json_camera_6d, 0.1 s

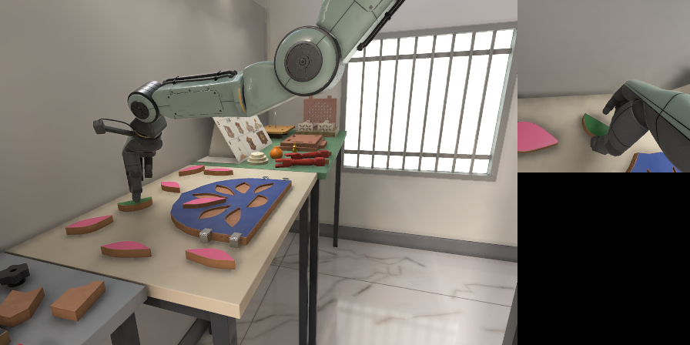R -320 48 775, -9 97 22, -47 -24 85, 35, tips 19 19 148, 19 94 150, 8 52 89, -13 48 80. Base. Camera 302, -4 -96 -28
{"arm": {"position": [-0.320, 0.048, 0.775], "rotation": [-0.878, 0.033, -0.478, -0.471, -0.236, 0.850], "gripper": 0.035, "thumb": [0.019, 0.019, 0.148], "index": [0.019, 0.094, 0.150], "middle": [0.008, 0.052, 0.089], "ring": [-0.013, 0.048, 0.080]}, "base": [0.000, 0.000, 0.000]}

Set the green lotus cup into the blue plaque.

{"arm": {"position": [-0.320, 0.055, 0.777], "rotation": [-0.874, 0.035, -0.485, -0.479, -0.235, 0.846], "gripper": 0.034, "thumb": [0.019, 0.020, 0.148], "index": [0.019, 0.093, 0.150], "middle": [0.008, 0.052, 0.089], "ring": [-0.013, 0.048, 0.080]}, "base": [0.000, 0.000, 0.000]}
